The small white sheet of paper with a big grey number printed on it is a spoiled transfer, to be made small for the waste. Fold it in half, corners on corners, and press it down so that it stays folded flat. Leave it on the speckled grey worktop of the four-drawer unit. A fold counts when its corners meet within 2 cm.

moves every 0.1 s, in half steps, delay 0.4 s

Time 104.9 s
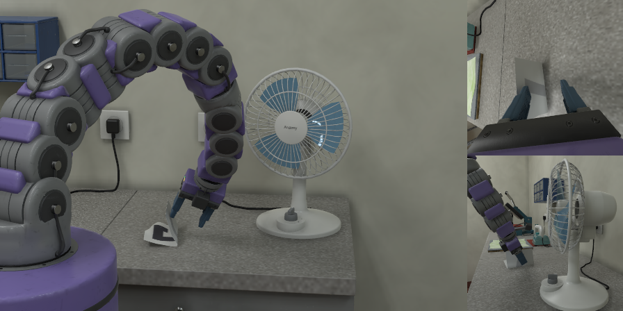C513 R470643690462581545592536512060e482542631

R501496498499468487504
R499496497499468487500
R498498496500466486500
R499498494500466486500
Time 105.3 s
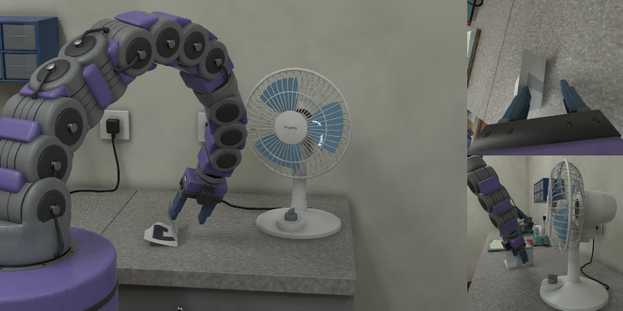C513 R470643689461585536590526534060e479540636

R501496496499468487503
R502494497502468487500
R499494497502468487500
R499496497500468486500e470504523
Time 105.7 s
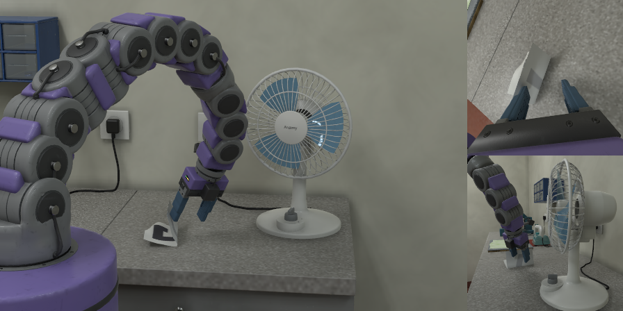C513 R470643689463589526581518556064e476539640

R501496498500468486500
R502502494499464484500e475502522
R502500494499466484504e469498525
R502494497500468486500
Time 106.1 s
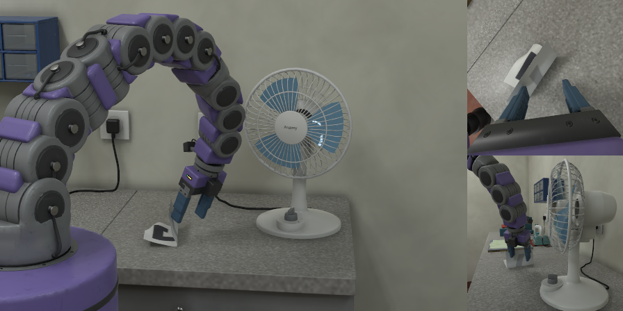C513 R471642688466592518567510574067e473538644

R502494497502468487500
R504494498500468486500
R504496498500468486503
R503496499500468486500
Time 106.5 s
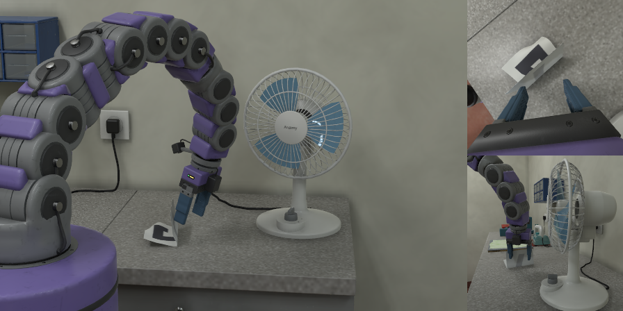C513 R471642688473596509547505588071e470537647

R502496497499470487500
R501496498500480493500
Re484514499
Re483528486
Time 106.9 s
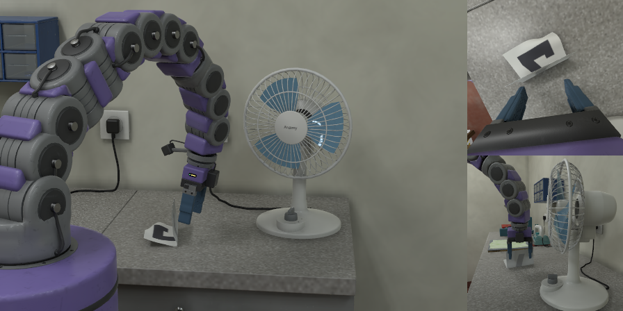C513 R472642687481598504524500597074e465536650

hold
hold
hold
hold
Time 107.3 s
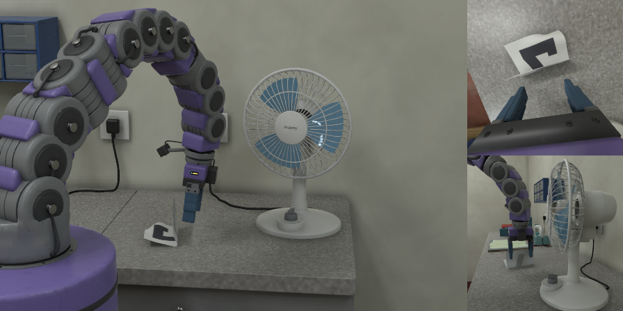C513 R474641688487599502513499599074e461535651

hold
R499496497
hold
R501496496
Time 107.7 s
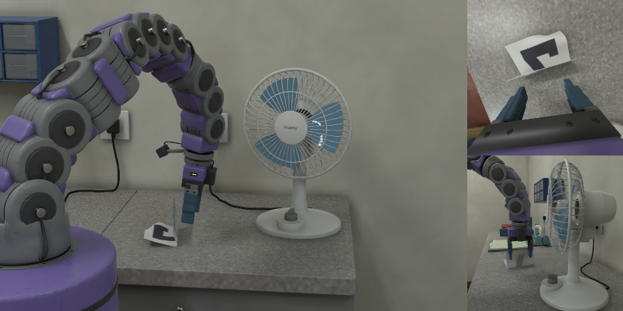C513 R473642687486599502513500599074e459538649

hold
R499496497
hold
hold
R497480501499490497500
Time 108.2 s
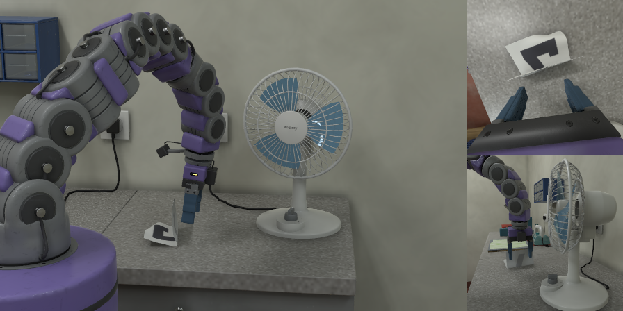C513 R473642687486599502513500599074e459538649

R496464502501482496500
R496458502501478496500
R494458501499478494500
R478458504500486493500
R457460507500496493500
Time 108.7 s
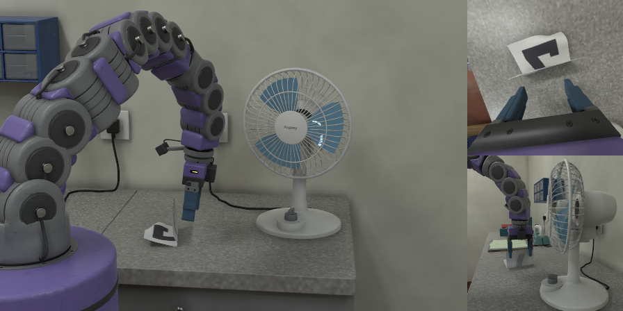C513 R473639687487599501508500600074e459537649

R436478505499500494500
R427498504499500494500
R441522501
R465540495
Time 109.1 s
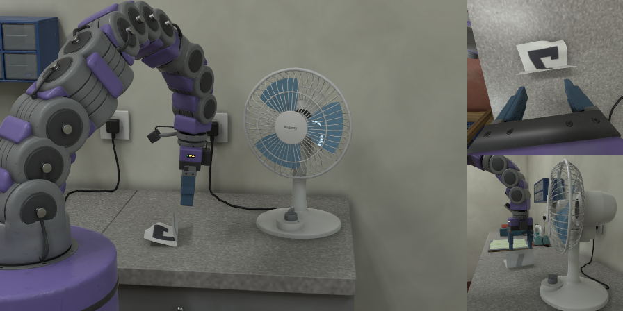C513 R470631688492600500496499600074e453531648

R491546496
R510538500
R527522499
R541512497
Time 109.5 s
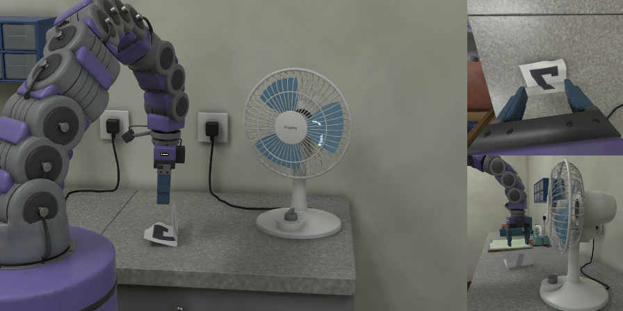C513 R457633689495600500496500600074e439530650

R546508497
R547508498
R546506500
R543504501
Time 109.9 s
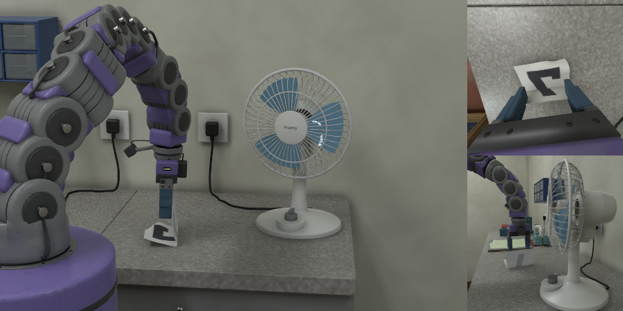C513 R460640690495600499496500600074e441536652

R544504499
R540498498
R534480499
R524458500
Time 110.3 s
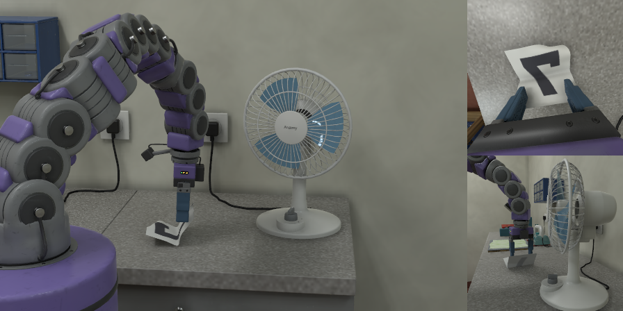C513 R470642690495600499496501600074e451539651

R509440497
R492434497
R471444497501500506500
R459458496499500512500
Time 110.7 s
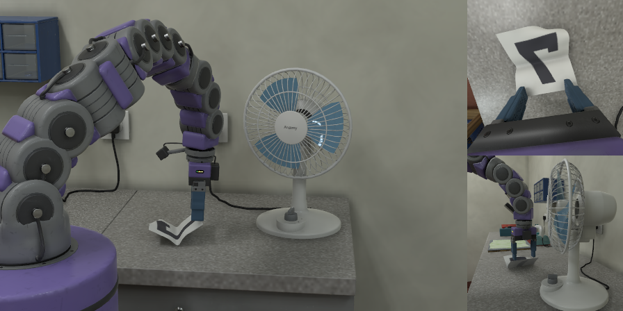C513 R478640690494600499496500600074e459541650

R471474497
hold
hold
hold
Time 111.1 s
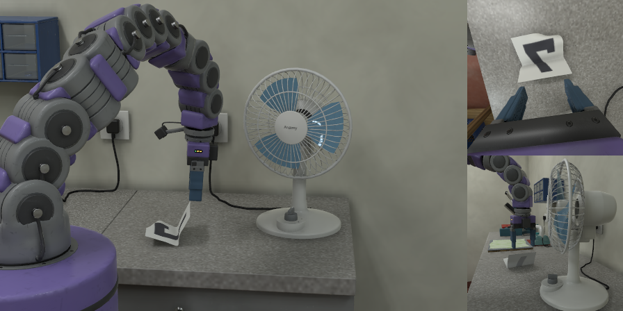C513 R475628690492600501496499600074e456532648

hold
hold
R498498499
hold
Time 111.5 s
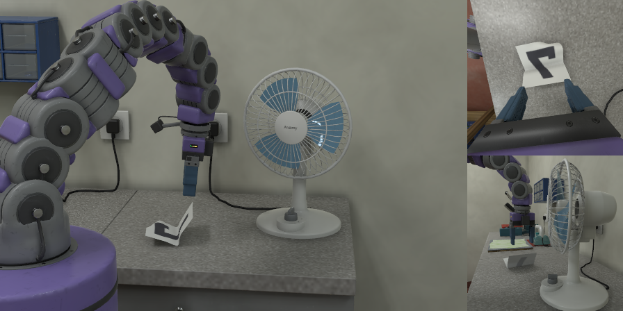C513 R472626690490599500496500600074e455530647

hold
R499498497
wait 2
R482524498499500497500
R466550496500500493500
R472556498500498493500
R494548498502500494500
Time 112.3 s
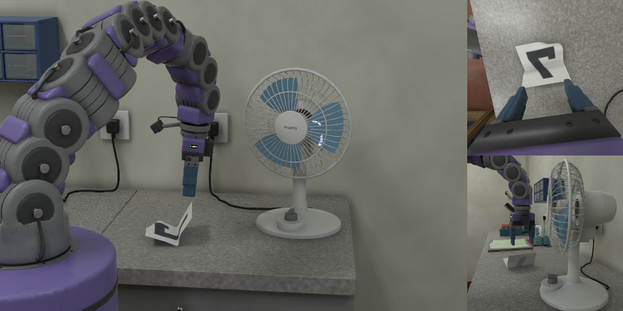C513 R472627690490599500496500600074e455530648

R517538497
R529526496
R533522498
R530526499
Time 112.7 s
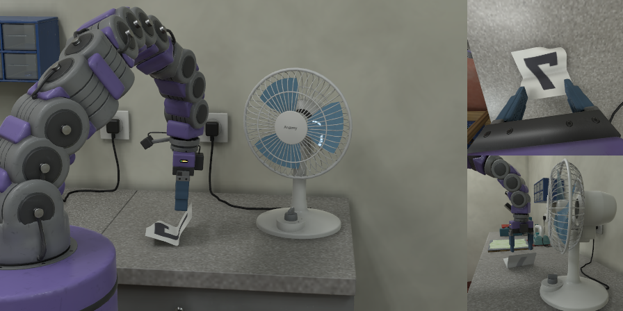C513 R468637690494600499495500600074e450535650

R527530499
R524532500
R516532499
R509530497
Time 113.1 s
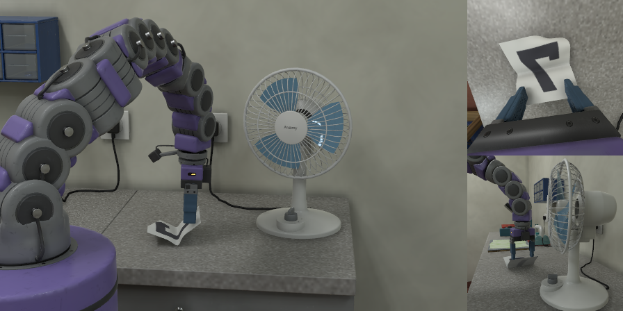C513 R473644690494600499496500600074e455541650

R507518497
hold
R506478499
R508452498
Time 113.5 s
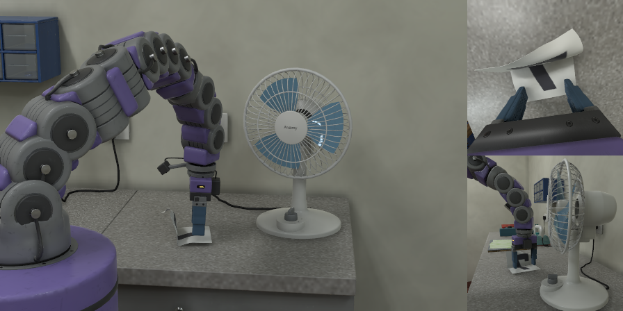C513 R477651690494600500496500600074e461548651

R507426497
R499414497
R488412497498500503500
R481418496497500508500
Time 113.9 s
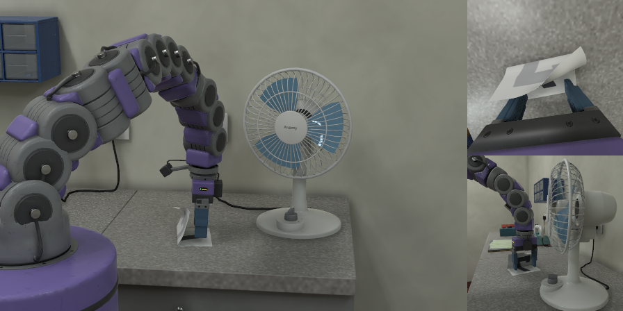C513 R479650690494600500496500600074e462549651

R485450497
R492480497
hold
hold
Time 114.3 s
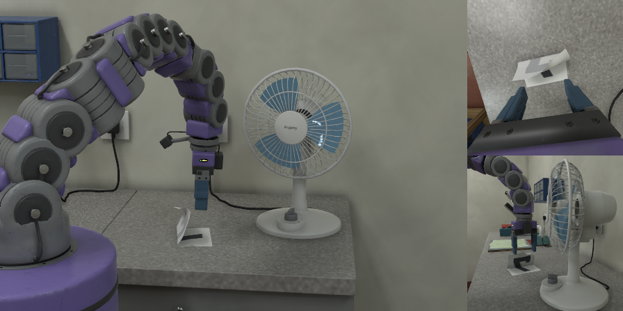C513 R478633690494600500496499600074e459537648

hold
R493496503508514503497
R487496505515528503500
R482496505515534503500
R481496506513534502495
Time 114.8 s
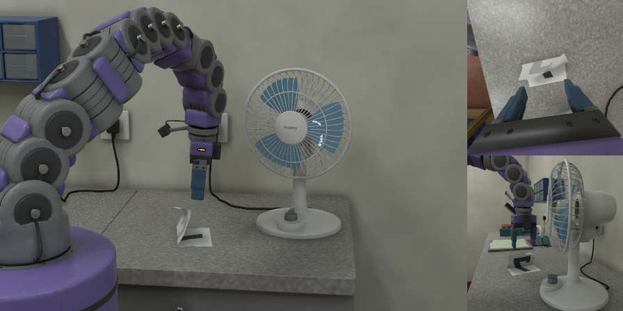C513 R477629690491600499496500600074e459533647

R482496505512536503500
R484492506515536503500
R484494506515534503500
R484498506513534502496
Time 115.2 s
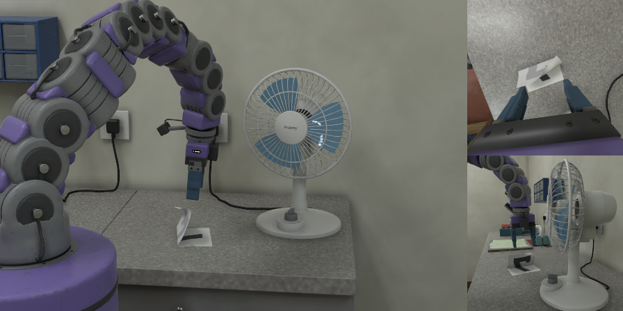C513 R475628691490599509513492599071e456530646

R485496507515534503500
R486494503515536503497
R487492505514536500500
R487494505513534502500
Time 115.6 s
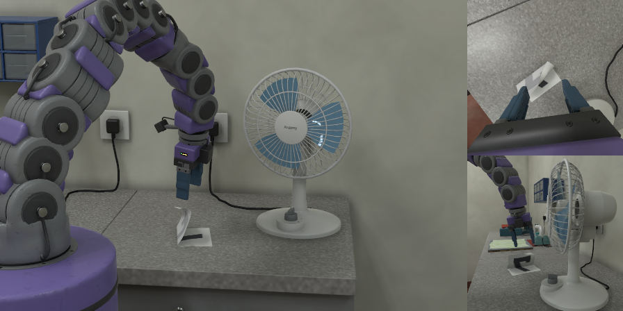C513 R472628693492597522539483590066e450526644

R487494505515534503500
R489496502515536503496
R489494505514536500500e501492491
R491494503513534502497e511494488
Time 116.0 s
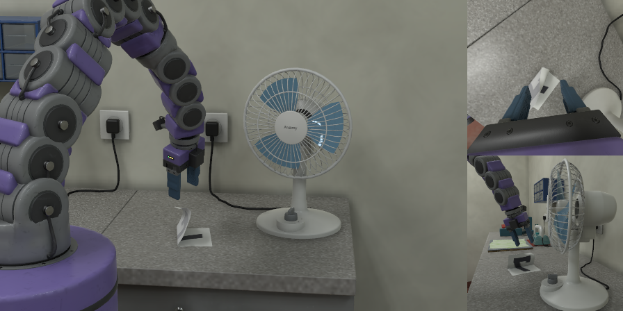C513 R469628695498594535562474574059e444523643

R492494504512528501500
R496496499510524500500
R497496498507522500500
R497496498507522500500e527516478
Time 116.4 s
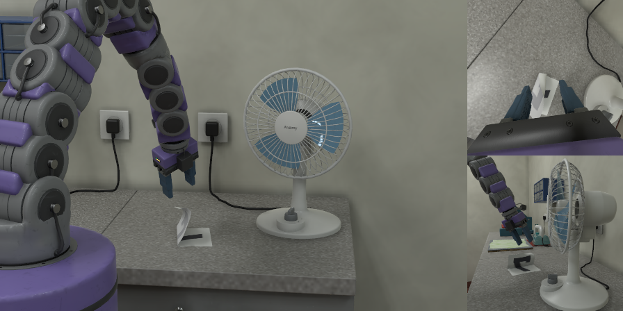C513 R466627696506589545579468552055e444521640

R494494501510524500500e527524475
R494496501512528501495e517528478
R493498503508530498500
R492502504503532495500
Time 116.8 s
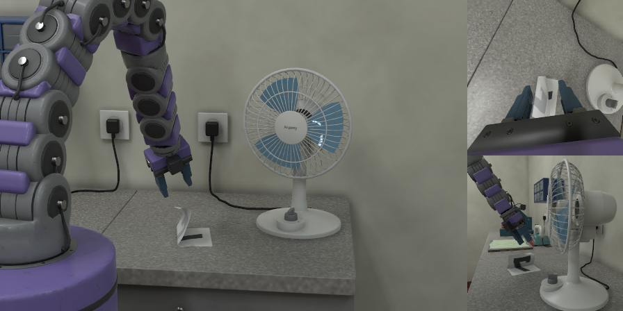C513 R464627697513586550588467534052e450522635

R494508505492526487500
R497512505479516478500
R497512508473510476500
R497508508471510475500
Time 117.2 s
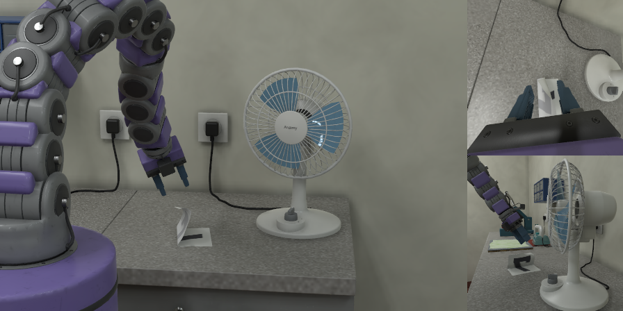C513 R462626698523582552593465514047e453526630

R497510505470510477500
R497512505470510477500
R498510506471510475500
R498510503471508475497
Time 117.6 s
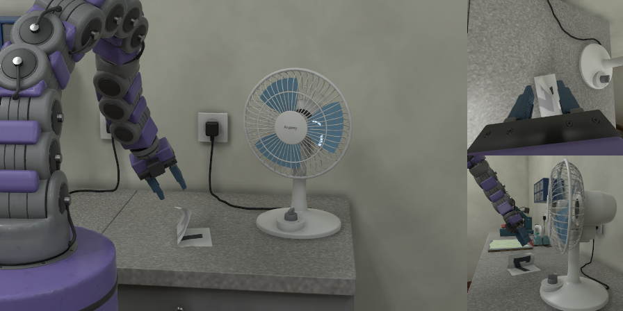C513 R462629699540584537589455506047e438527643

R498506506471508475500
R501506506471510475500
R498506506471510475500
R495506507471508475500
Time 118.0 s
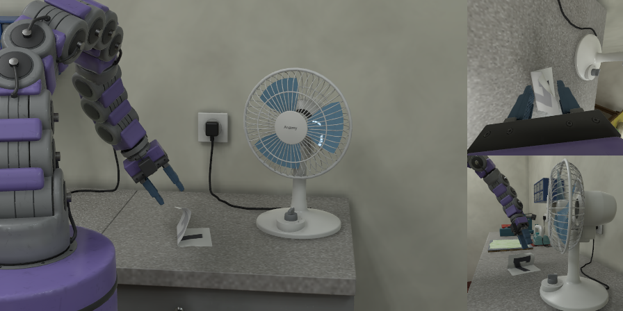C513 R461633701555582514581443512047e425534655

R494504508478506480500
R497502508482504483500
R499500504485504487500
R498504503486502488500e481546528
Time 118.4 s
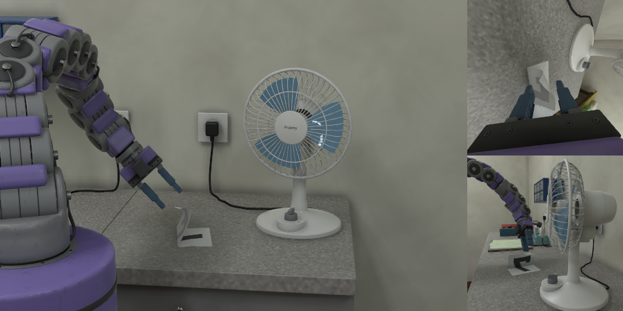C513 R461635702568573492572434520044e410546667

R499502502
R501502498497500498500
hold
hold
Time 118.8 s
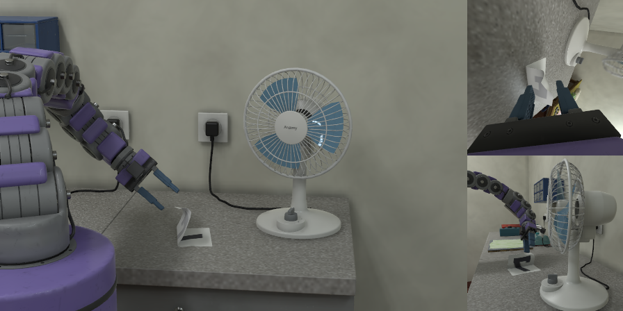C513 R460636703576562478565430527044e400559674

hold
hold
R502496497
hold
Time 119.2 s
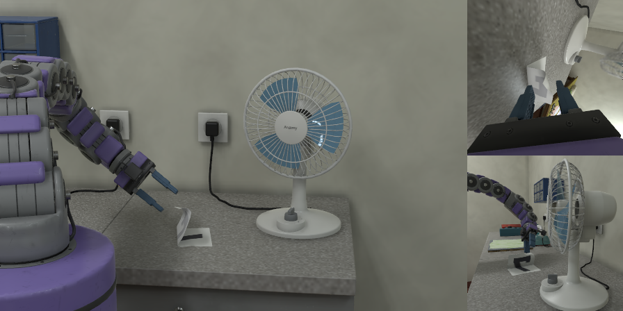C513 R460637704577558475563428530044e399562676

R502496497
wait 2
R519510494500500500494
R536524490500500500486
R540526488
R528518490502500501484
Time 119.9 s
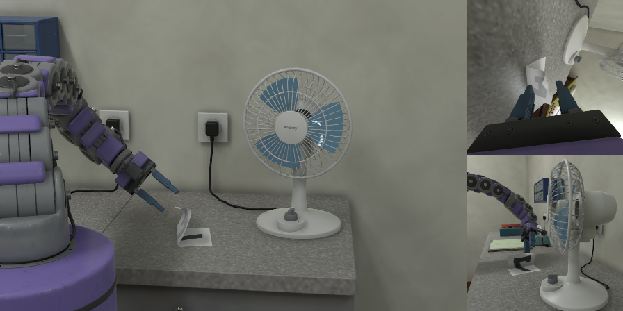C513 R460637704578558475563428530044e399562676

R517510492
R511504495500498500478
R506500495
hold
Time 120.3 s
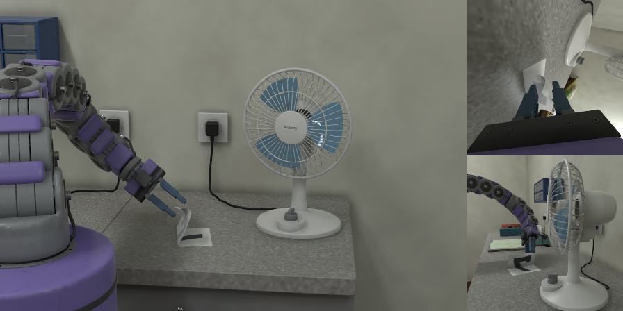C513 R467642702577558475563429530026e403565676

hold
hold
hold
R488494499
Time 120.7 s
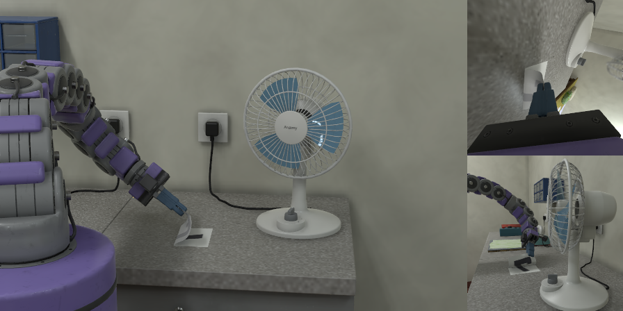C513 R469643701578558475563429530002e406566676

R474492502503502499500
R468494505506508502500
R468500505509514504500
R472506505513520506500
R474508506517524507500
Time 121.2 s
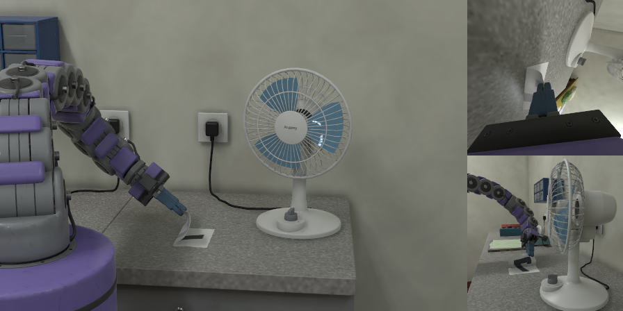C513 R468643702577558475563429530002e405566676

R481510504517524507500
R486510500515524506500e511512512
R488508499514522505500
R491508499513522506500
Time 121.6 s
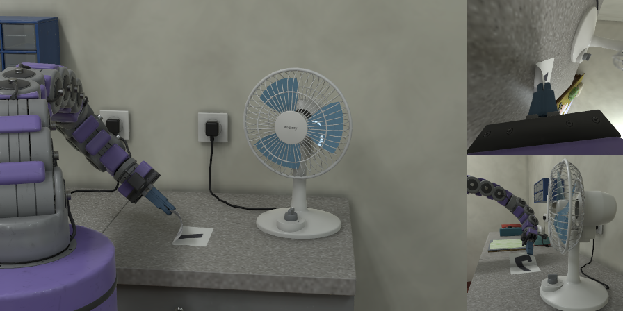C513 R461644703573562472567429519002e401567677

R491508499514522507500
R493506500515522506500
R493506500515522506500
R493506500513520506500
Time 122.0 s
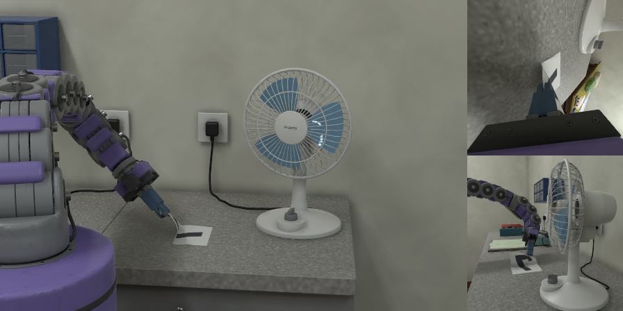C513 R457646704565568467572431499002e403569679

R496502499508512503500
hold
R501496498502500501500
hold
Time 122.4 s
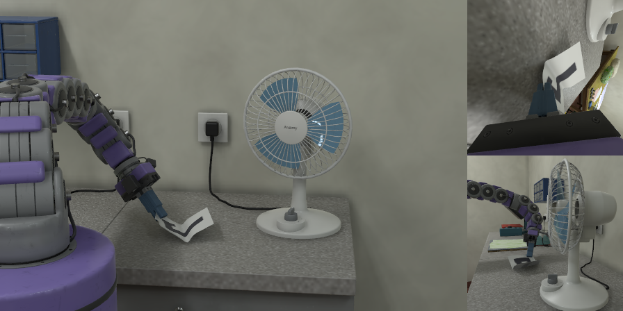C513 R455648705556575464573435479002e405570679

hold
hold
hold
hold
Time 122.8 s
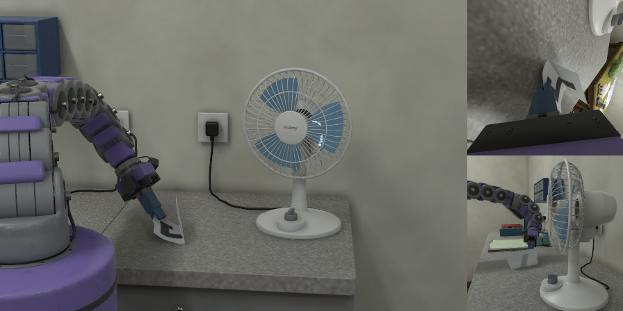C513 R454649705553577464573437473002e406570680

R502498501507508497500
R504500508514514497500
R505500511517516497500
R508500510517518497500
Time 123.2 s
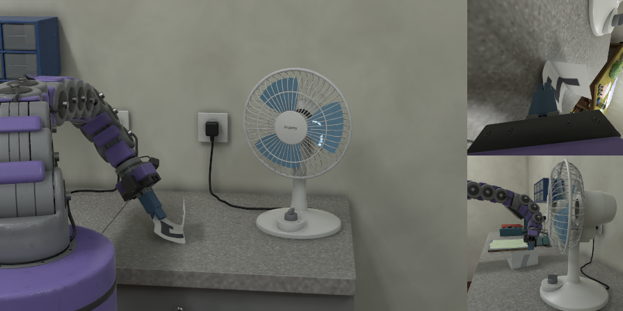C513 R454649705553577464573438473002e406570679

R508504513515522503500
R510506517512528511500
R513506521513530516500e557538512
R511506520516528519500e568516507
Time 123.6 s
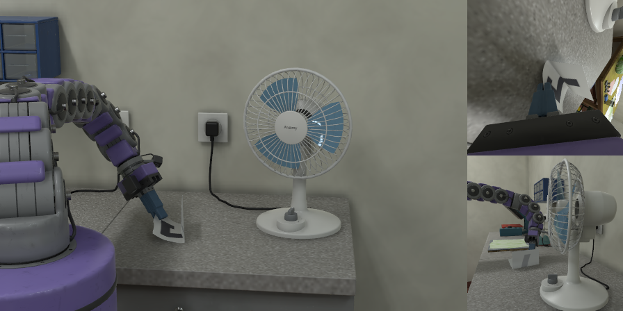C513 R455649707551579466569439462002e407571680

R510506514520524521500
R508504513523520523500
R506502509526514523500e562440487
R502504504529510525500e561428474
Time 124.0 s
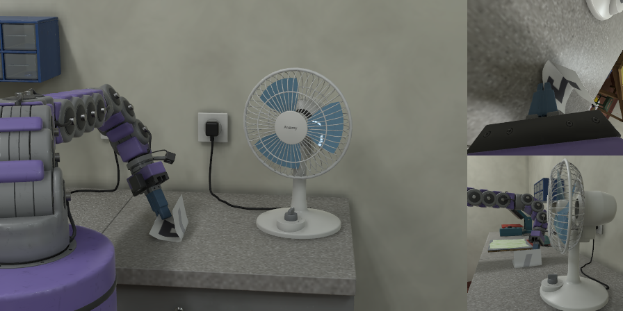C513 R457651711539585465563448443002e414576681

R502502501532508524500
R498506499532506524500
R502504494529502525500
R505502489529500525500
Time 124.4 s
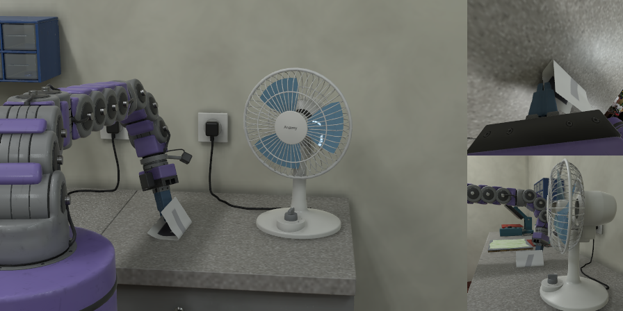C513 R458653715521594475560467427002e427569680

R508500488530500523500
R508498488529500525500
R508496488529500525500
R507496490529500522500
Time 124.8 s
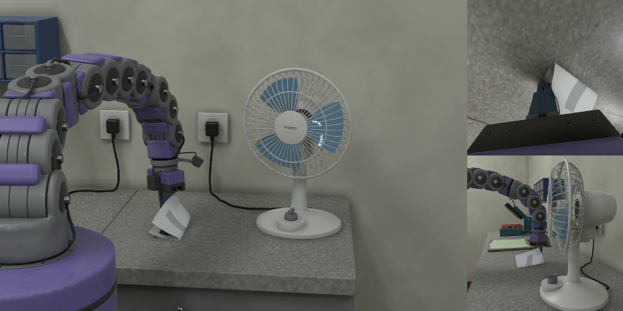C513 R458654715503600496560495421002e439557672

R505494493518500512500
hold
hold
hold
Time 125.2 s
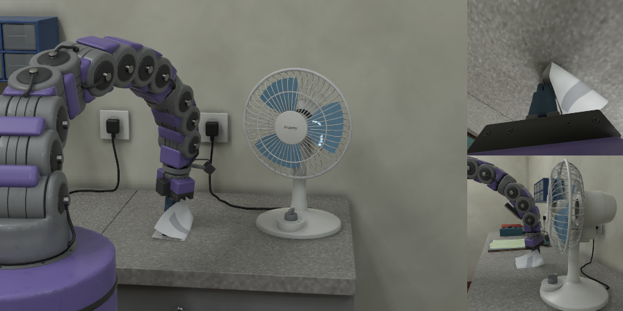C513 R459654713486597518559523422002e452551661

hold
hold
R498498496502500501500
hold
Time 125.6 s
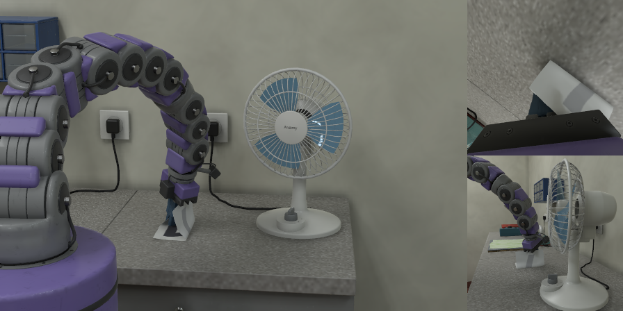C513 R460653713481595526557532424002e456551657

hold
hold
R499496502487500491500
R498494503475500483500
R496496502471500478500
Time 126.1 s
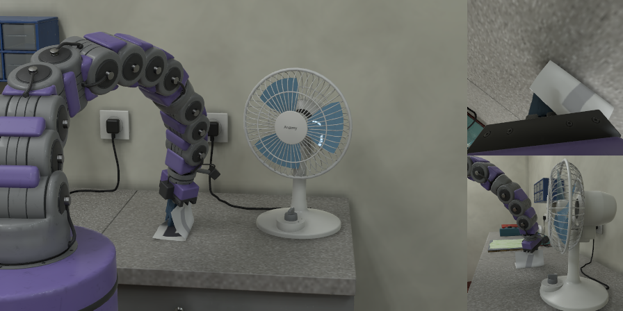C513 R460654712480594526557533425002e457551657

R499496502471500475500
R496496499470500477500
R498494503470500477512
R497496501470500477500
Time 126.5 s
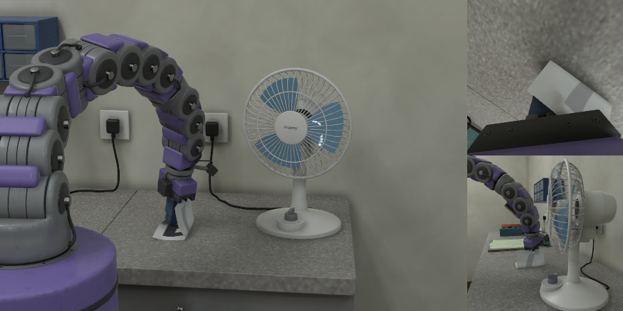C513 R459653713486598517559522422002e452551662

R499494502473500476519
R499490502476500479500
R495486504476500481500
R494490501483500489500
